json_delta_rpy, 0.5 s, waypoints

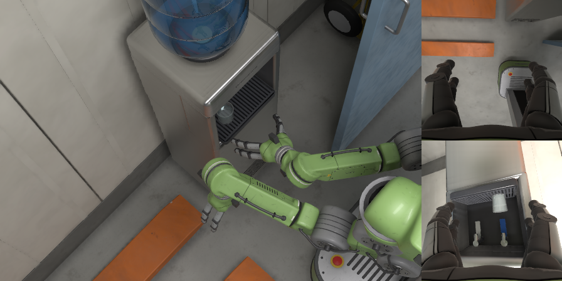R 532 106 109, 80 -16 -57, 25 97 8, 126, tips 18 -74 146, 18 74 147, -18 74 147, -18 -74 147. L 448 329 120, 0 0 -100, 0 -100 0, 126, tips 18 74 147, 18 -74 147, -18 -74 147, -18 74 147. Camera 43 624 1813, 31 -22 -92, -72 -69 -8

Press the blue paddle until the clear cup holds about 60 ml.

{"done": true}
